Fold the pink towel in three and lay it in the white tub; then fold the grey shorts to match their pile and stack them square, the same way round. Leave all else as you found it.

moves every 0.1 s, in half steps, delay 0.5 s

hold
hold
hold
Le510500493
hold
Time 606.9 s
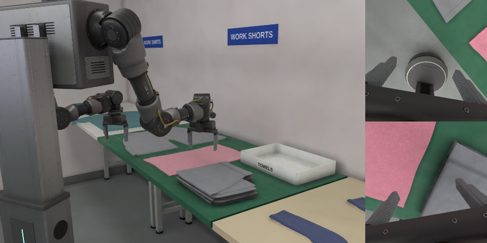C512 R520609623500600500591500458110e473563567 L412608668500600500591500458110e360566611

L500500498500510500500e515498491
L500500500500540500500
L500500500500554500500
L498500500500540500500
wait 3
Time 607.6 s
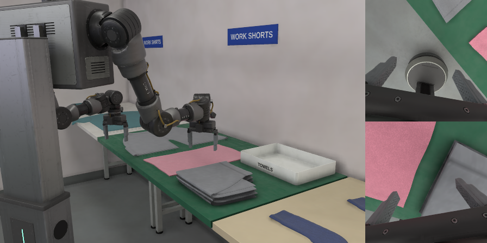C512 R520609623500600500591500458110e473563567 L412608668500600500589500454110e363565610

B502500500
B509500500
B522500500
B536500499
B548500499
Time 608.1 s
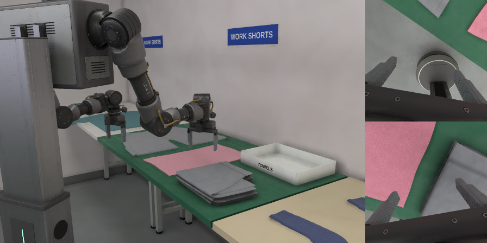C512 R520609623500600500591500458110e473563567 L412608668500600500576500436110e363565610

B556500499
B562500499
B565500499
B564500499
B559500499
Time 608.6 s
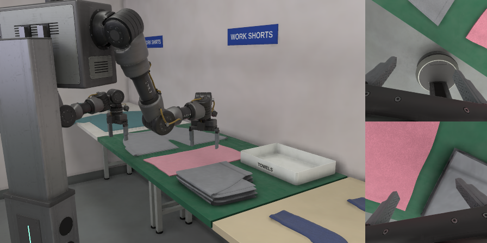C512 R524609632500600500591500458110e479563579 L416608677500600501576500436110e369565622

B550500500
L500498498 B539500500
B527500500
B513500499
B506500494
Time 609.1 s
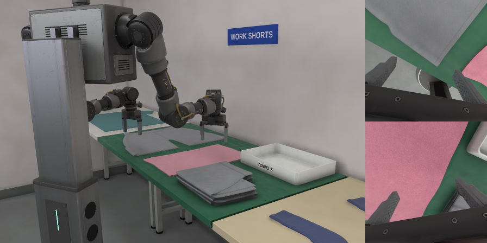C512 R538609662500600500591500458110e493563608 L430608707500600500576500435110e383565651

B507500483
B515500468
R504504502 L506502504 B522499455
R508506504 B528499443
R506504500 B532498435
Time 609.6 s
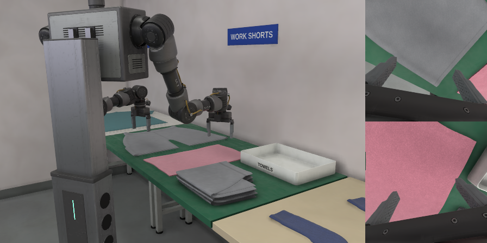C512 R545610676500600500591500458110e498563619 L437609721500600500576500435110e388565663

L502500498 B536498429
R498498494 L500498494 B538497423
B539497422
B538497424
B537497428
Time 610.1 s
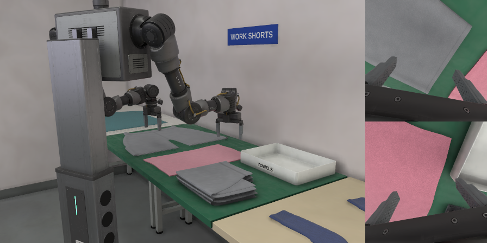C512 R561609664500600500583500445110e507563614 L461608725500600500566500425110e407565676

B533498435
B529498444
B523499455
L496498500 B517499467
R498498502 L496498502 B510499480
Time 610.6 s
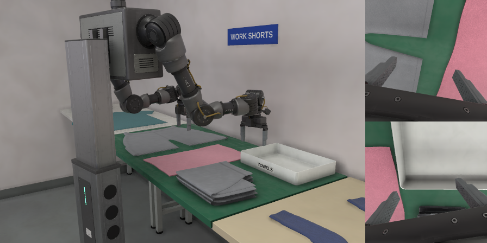C512 R586609636500600500565500424110e520563603 L507608722500600500543500410110e441565690

R498498504
L494498502
R496496502
hold
hold
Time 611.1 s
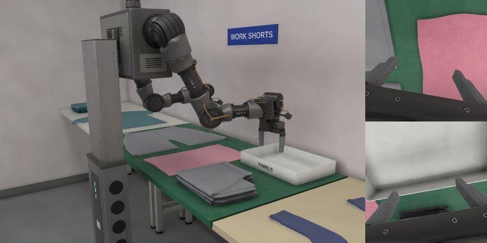C512 R597609616500600500551500414110e526563596 L534608714500600500526500404110e461565694

hold
hold
hold
R491498516500500500496 L504502502500498500496 B500500500
R486500531500500500490 L512506507500494500489
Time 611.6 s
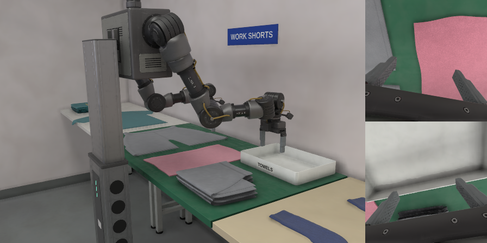C512 R597609616500600500551500414110e526563596 L534608714500600500526500403110e461565694

R481502549 L519510511500492500500
R479502555500500500493 L521512513500490500492
R474500565 L523514513500490500500
R472500571500500500491 L523516513500490500490
R470502576 L525518513500488498500
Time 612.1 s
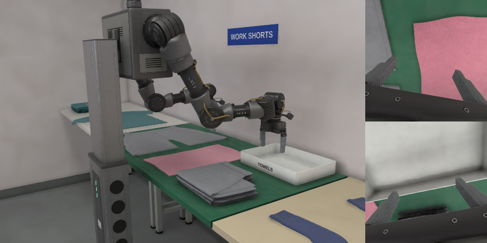C512 R596609617500600500550500414103e526563597 L535608714500600500527500404100e462565695

R472504581500500500491 L525522513500486498490
R471504585 L525524515500486500500
R471506587502500500491 L525526513500486500490
R473506589 L523528511500486500500
R475508589502498500493 L520530509500486498493
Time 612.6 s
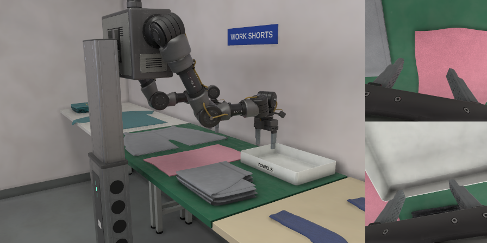C512 R591609632500600500550500414084e524563601 L540612717500600500534500406081e466562699

R475512591 L516530509500488498500
R475520595500500500493 L514530507500490498497
R477530593 L514530507500494500500
R481540585500500500495 L512532505500498500497
R489546561 L510532505
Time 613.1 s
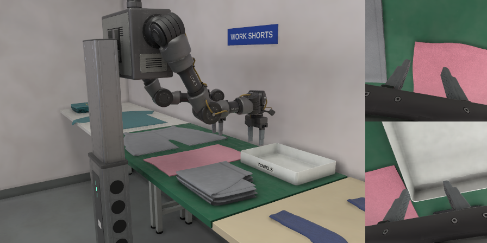C512 R584611652500600500550500414060e525560608 L546618720500600500545500411055e472558703

R496548540 L508530502
R499552522 L506528502
R499556514502500498497 L504524500500500500496
R500554506502500498507 L502524500
R500546502 L502518500
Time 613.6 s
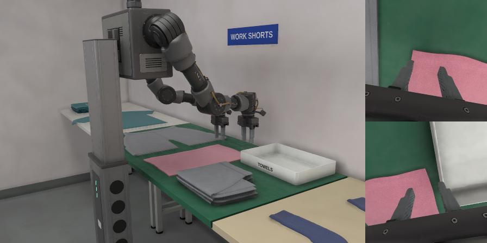C512 R579618674500600499551499414047e531552617 L550626722500600500550500414048e476555705

R500528500
R500512500 L498504500
hold
hold
L500500500
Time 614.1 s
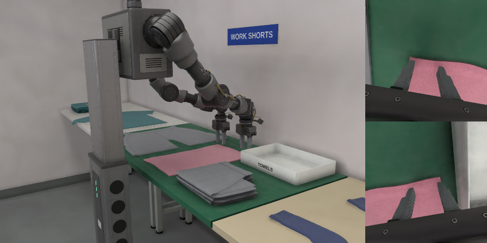C512 R578631678500600500551500414044e535546622 L551632722500600500550500414044e480552706

hold
hold
hold
hold
R500504500 L500504500
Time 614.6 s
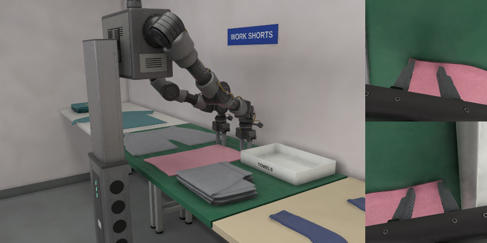C512 R578633678500600500551500414044e536545623 L551633722500600500550500414044e480552706

R500508500 L500508500
R500510500 L500510500
R500510500 L500510500
R500510500 L500510500
R500510500 L500510500
R500508500 L500508500
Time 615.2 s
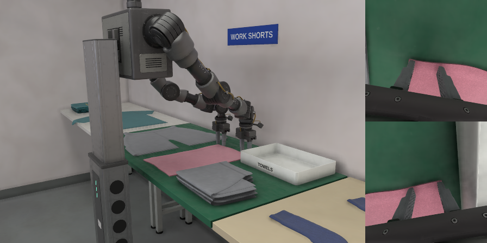C512 R578634678500600500551500414044e536545623 L551634723500600500550500414044e480551706

hold
hold
hold
R500506502500500502494 L500508500500500500494
R498506504 L500508498
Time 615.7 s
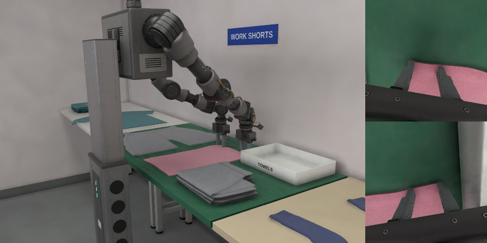C512 R578636678501600500551500414044e537542626 L551636723500600500550500414044e482550707

R498506504500500500490 L502506496500500500490
R498506502 L502506494
R498506502500500500494 L500508496500500500494
L500508496
R498506502500500500495 L500506498500500500495
R496506504 L500506496
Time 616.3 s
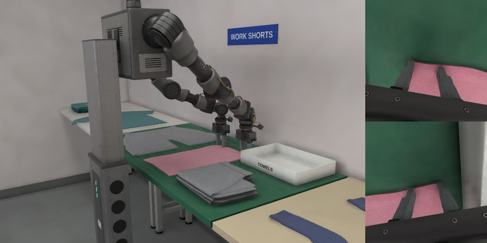C512 R578636679500600500551500414038e537541627 L551636722500600500550500414044e482550706

R496506502500500500494 L500508496500500502494
R496506504 L500508496
R498506502498502500495 L500506496500500502495
L500508496
R498508502498500500495 L500508498500500500495
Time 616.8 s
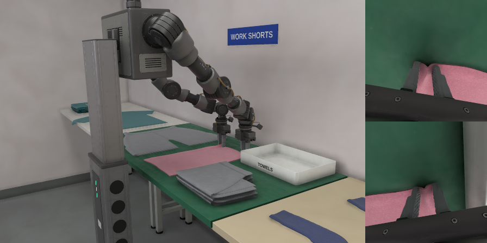C512 R578636680500600501551500414024e537541628 L552636721501600500550499414024e482550706

R498506502 L500506496
R498506502500500502497 L500506496500498500497
R498506502 L500508496
R498506502 L500508496
R496506502 L500508496
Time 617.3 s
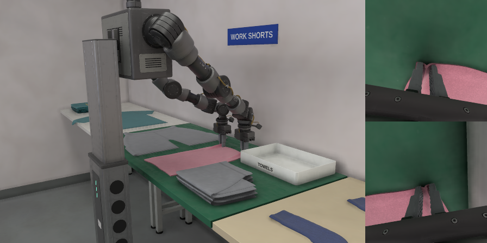C512 R577636681501600500551500414014e537539630 L552636720500600500550500414014e483549705

R496506502
R498506500500500500490 L500506498500500502490
R498506500
R498506500500500500500
hold
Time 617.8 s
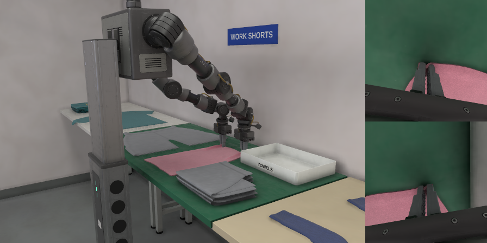C512 R577636682500600500551500414005e537535633 L553636719501600500551499414005e484549705

hold
R498496500502500500500 L496496496500502498500
R492486496502500498500 L492486494502502496500
R487476487504500494500 L486476493504500494500
R481466487506500492500 L485466489504500494500
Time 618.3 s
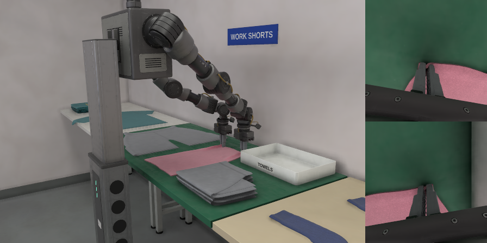C512 R576636682500600500551500414004e537535633 L553636719500600500551500414004e484548705

R479460485507500490500 L479460489507500490500
R477456485507500490500 L477456487507500488500
R475456485507500488500 L473458486507500486500
R471456480509500484500 L471456484509500486500
R467456478509500482500 L465456482511500485500
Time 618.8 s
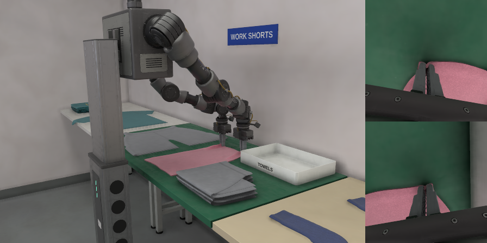C512 R575633682503600502551500414004e532549620 L552633718503600502551500414004e476555703

R463456476511500483500 L461456476511500483500
R459458474511500481500 L457460474511500481500
R456462472511500479500 L455462476511500479500
R452464471513500477500 L453464473513500479500
R450468471513500479500 L452468471513500477500
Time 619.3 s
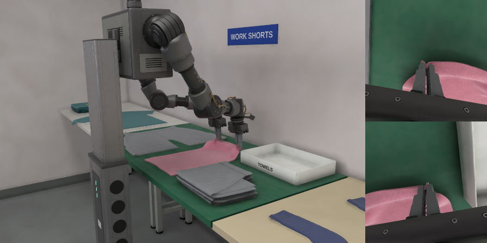C512 R569622678513599508551500414004e522562606 L546622715513599508551500414004e460565700

R446472467515500477500 L448474467513502477500
R444476469515498477500 L446480465513502477500
R446484469513498479500 L448484467511502479500
R453494473511498485500 L456492472509500480500
R457500476511500487500 L459498474507500484500
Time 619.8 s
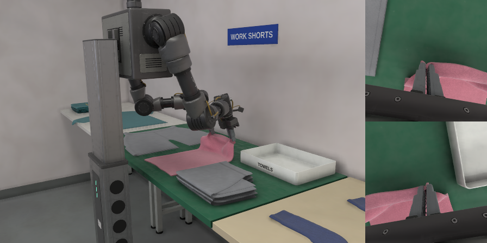C512 R559612672530594517550500414004e518568588 L536612708530594518551500414004e441570708

R459502476509500486500 L459502476509500486500
R459504474509500486500 L457506476507500488500e608406572
R459506474509500486500e571434560 L457508478509500486500e620406541
R456512472509500486500e552440577 L455512476509500486500e622422501
R452516471509500486500e527454590 L451516473509500486500e620442465
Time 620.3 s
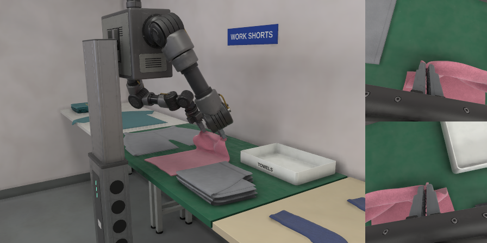C512 R547608665546585527551500414004e540558574 L524608701547584527551500414004e441557739

R448524467507500486500e507470589 L448524471509500488500e595472443
R452526469507500486500e487486583 L449526473509500488500e566498436
R454530471505500490500e477502563 L453530473507498490500e533520442
R457534476 L457534476e511528451
R461538478 L461538478e500530460
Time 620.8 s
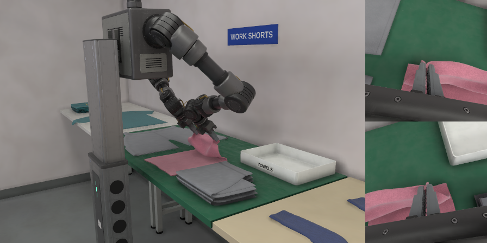C512 R537610659556576534551501414004e557541590 L514610695557576532550499413004e472535745

R465540478 L465540480e500528462
R469540480500500500500 L471540480e498528466
R473540482 L473540482e496526468
R477538487 L477540487e492526471
R479538489 L479538489e489524473
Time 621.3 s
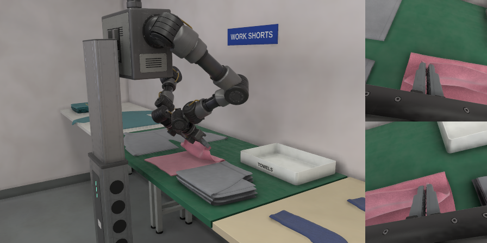C512 R526617652562570537551500414004e553541605 L502617689562570536551500414004e481538732

R483536489 L483536489e487524477
R486534491 L484534491e487522479
R490524493 L490524495e491516487
R494512496 L494512498e494508494
Le496504500
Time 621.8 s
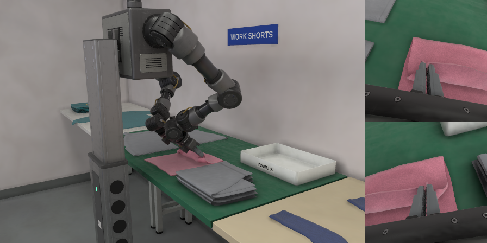C512 R519627648562570537551500414004e546546609 L495627685562570536551500414004e480544724

hold
hold
R500494500 L500496500
R500486500 L500486502
R502478500 L502478502
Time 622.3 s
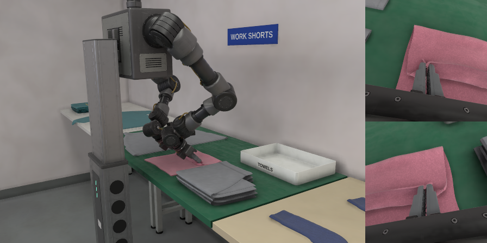C512 R516632646562569537551500414004e543547611 L493632683562569536551500414004e479547721

R506474502 L506472504
R508470504 L508470504
R508470504 L510470507
R510474505 L512472509502500500500
R512478507 L513476511
R519482511 L521482513
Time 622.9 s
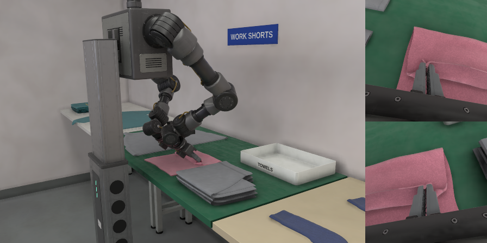C512 R516629646561570537551500414004e545547609 L493629683562570536551500414004e479545724

R525484513 L527488518
R533488518498502500500 L535490522
R535492520 L537492524
R531496516 L531494520
R521498511 L521498513
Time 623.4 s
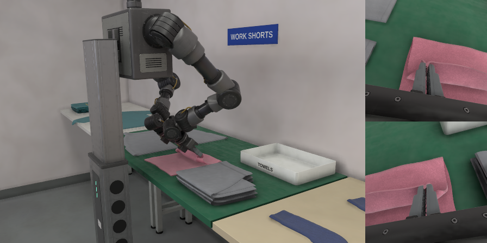C512 R519623648561570537551500414004e548544607 L496623685562570536551500414004e479542729

R512504505 L510504507
R502514500 L502512502
R496522498 L498522500
R494526496 L496528498
R494526496 L492528498
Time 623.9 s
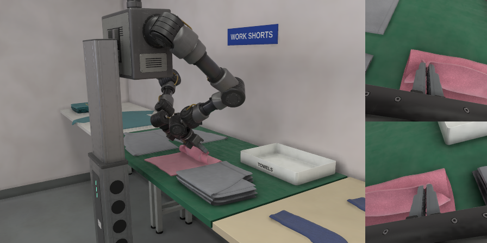C512 R526621652562570536550500414004e552541605 L504621690562570536551500414004e480538733

R494524496 L492524498
R496514498500500500500 L494514498
R498506498
hold
hold
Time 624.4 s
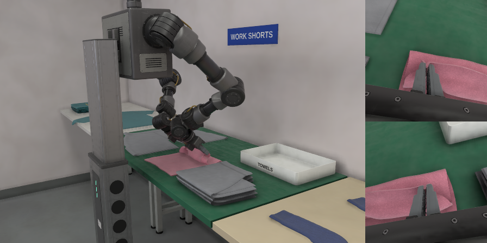C512 R526625652562570536550500414004e550542607 L504625690562570536551500414004e481540730

R504490502 L504488502
R510478505 L508478504500500502500
R514468507 L512468509
R516466507 L514466509498500502500
R517466511500500502500 L516464509
R517464511 L516464509
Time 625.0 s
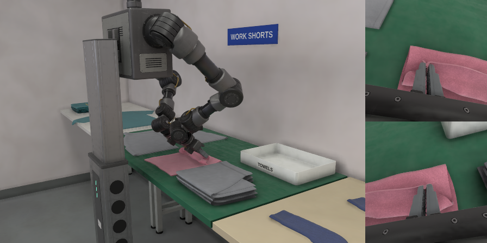C512 R526627651562570536550500414004e550543608 L503627689562570536550500414004e481540729

R519464511 L517464511500500500500
R521464511 L521462513500500502500
R525462515498500500500 L523462515
R527462516498500502500 L523462515498500502500
R527462516498500504500 L525462515498500502500
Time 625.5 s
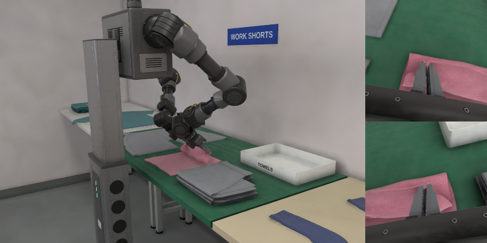C512 R529620653561571536550500414004e554540603 L506620691561571535550500414004e479537736

R527462516 L529462514498500504500
R529460520498500504500 L531460518498500504500
R533460522498500504500 L533460520496500504500
R537462522498500506500 L537464522496500504500
R539468522498500504500 L541470522498500504500
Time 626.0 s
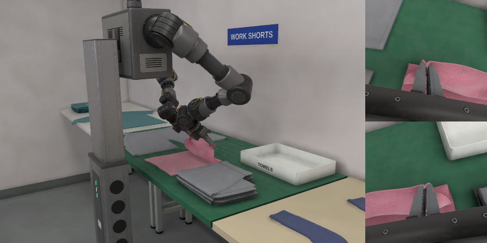C512 R534612656560572535550499414004e558539597 L511612694560572535550500414004e474535743

R543478524498500504500 L545480524498500504500
R548490529 L548490529
R550498529 L548500531
R544502528 L545502526
R519504513502500496500 L520506507502500496500
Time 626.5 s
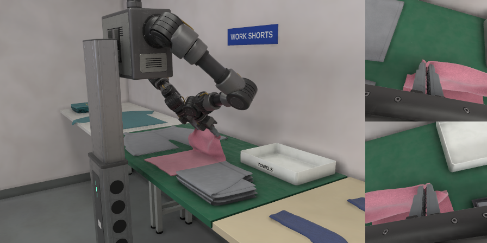C512 R542602662557575533550500414004e556544581 L520602699556576533551500414004e457542750

R490508495504500492500 L491508489504500492500
R463510480507500490500 L463510474507500488500
R450514471507500490500 L448516469507500490500
R446520467505500490500 L444520469507500490500
R450522469505500490500 L448522471507500490500
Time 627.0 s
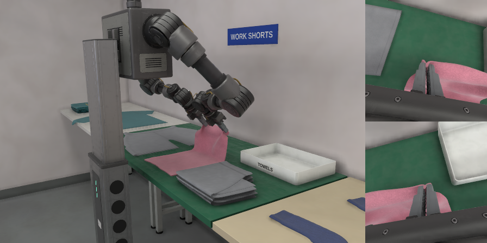C512 R553600668556576533550500414004e553547580 L530600705555577532551500414004e452546748

R455524474505500490500 L455524474507498490500
R459526474507500488500 L457528474506498492500e545508444
R463528476507502488500 L461530476506498492500e533518446
R465530478505502490500 L463530480507500490500e525524445
R467532480505502490500 L467530482507500490500e515530451
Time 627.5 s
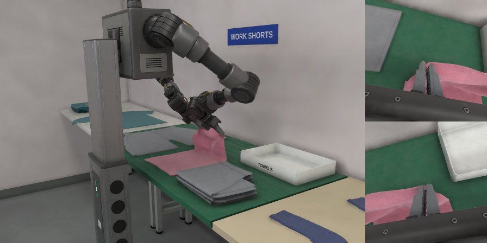C512 R544603662562569537551500414004e562533596 L521603700562569536550499414004e477528747

R471532482505500490500 L471532482507500490500e507534452
R473532484504500492500 L473532482506498492500
R475534485502500494500 L475534485504498494500
R477534487502500494500 L477534487502500496500
R481534489 L481534489502500496500
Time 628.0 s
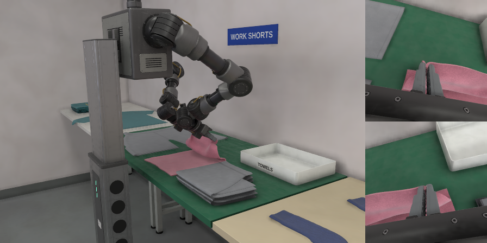C512 R535610657568562540551500414004e556533611 L512610694568562539550500414004e486531734

R483534489502500496500 L483534489502500496500
R485532489502500496500 L484532491504500496500
R486530491502500496500 L486530491
R488528493 L486528493502500498500
R492518496500500498500 L492518496
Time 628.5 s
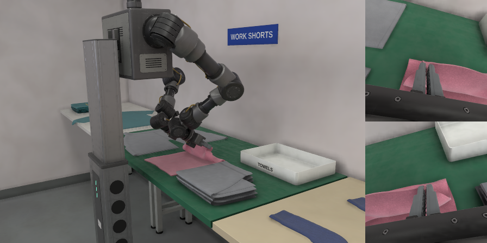C512 R529618653571556542551500414004e548539617 L506618691571556542551500414004e486539724

hold
hold
hold
hold
R496498496 L496498498500500498500
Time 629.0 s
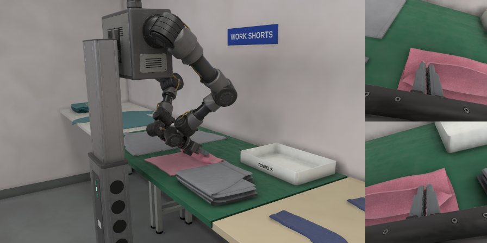C512 R525625651573553543551500414004e542545617 L502626689573554543550500414004e482545719

R490496493 L490496495
R486494491 L486494491502500498500
R485494489502502500500 L482492491
R483494489 L482492491
R481494487500500500516 L480494491500500500515
R485494485 L478496495
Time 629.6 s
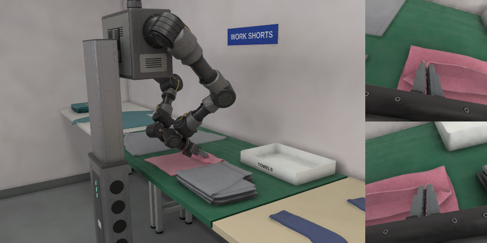C512 R525626651573553543551500414004e541545617 L502626688573553543550500414004e482545719

R487494477500500500536 L474496499500500500536
R488494469500500502500 L468494504
R484490465498500504522 L462490502498498504539
R474486465496500508500 L454486493496498508500
R460482466493502510500 L449482481493500512500e473512519
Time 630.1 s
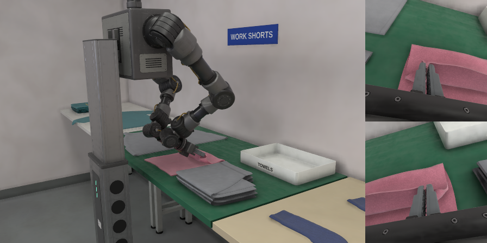C512 R521624649573553543551500414004e540546616 L498624686573553543550500414004e481547718

R444480465491502514500e498520464 L442480469491500514500
R438480463489500515500 L438480463491500516500
R438484465489500517500 L438484461489500517500
R442488469491500518500 L444488465489500517500
R451494475493500516500 L456494470491500514500
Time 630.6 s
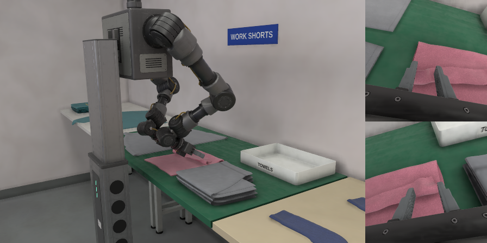C512 R516622641571556542551500414044e541548611 L489622686571556542551500414044e476549721

R461498480493500512500 L465498478493500510500
R479500489 L479500485
hold
hold
R500500500
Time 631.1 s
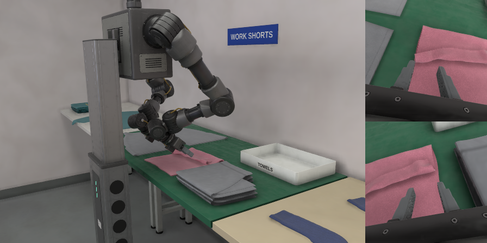C512 R502618633563569537550500414044e539553604 L475618677563569537551500414043e468554723

hold
R504500504500500502505 L506500502500500502505
R509500511498500504500 L514500503498500504500
R519500517496500506500 L526500505496500508500
R525500523496500508500 L534500508496500508500
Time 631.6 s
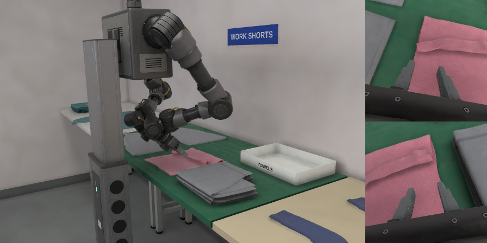C512 R498618631560572535550500414044e538555602 L471618675561571535551499414043e467555723

R531502528493498510500 L539500512495500510500
R532502530493498512500 L541502512493500512500
R536502532493500514506 L543502512493500512506
R538502532493500514500 L547502515491500514500
R542502534491500516504 L549502517491500514503
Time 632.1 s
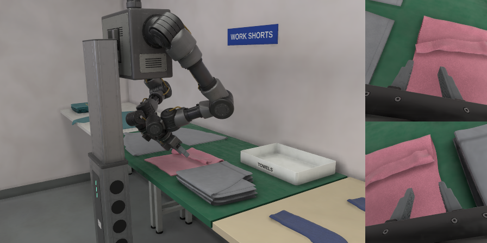C512 R500618633558574534550500414049e541553600 L474618675558574534551500414048e467553726

R542502534491498516500 L551502519491500514500
R546502535491498516503 L549502519491502516504
R548502533491498518500 L549502521489502517500
R548506531491500520504 L547506525489500517503
R546508529491500518500 L545508526487500517500
